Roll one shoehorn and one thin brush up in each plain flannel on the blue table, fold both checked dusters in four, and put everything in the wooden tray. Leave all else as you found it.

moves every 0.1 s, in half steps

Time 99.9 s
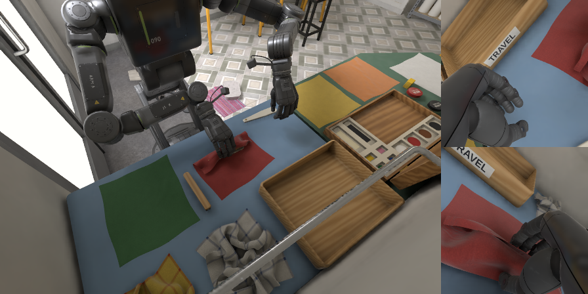C555 R503659360517596476554471421027t515524625i521566626m504565625r487566622l472571609e410621355 L548642389497600508472491596018t515470624i521437625m504437625r488437622l472434609e568603483

R498498499498500499500t500505500i500494500m500495500r500495500l500495500
R498500499498500499500t500502500i500493500m500495500r500494500l500494500
R498500499496500499500i500492499m500494499r500494500l500494500
Ri500491499m500493499r501493499l501494500
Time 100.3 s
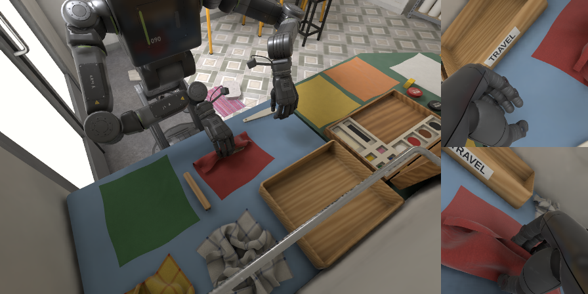C555 R503658360518595474554469422027t515521625i521563627m504562626r487561622l472564609e410621355 L548642389497600508472491596018t515470624i521437625m504437625r488437622l472434609e568603483

R496500501499500497500i500496499m500494499r501493499l501494500
Rm500494500r500493499l500494500
Rm501494500r500494499l500494500
Rm501493499r500494499l500494500
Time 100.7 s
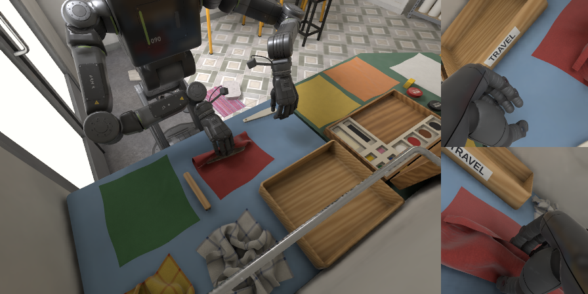C555 R502658360519595473554468422026t515518626i522561626m503558627r487556622l472557610e409621355 L548642389497600508472491595018t515470624i521437625m504437625r488437622l472434609e568603483

Rm501492499r501493499l500494500
Rt500513498i499495499m500496498r501497499l500498500
Rt500516497i499494498m500496497r501497499l500499500
Rt499510499i500495500m500495498l501497500
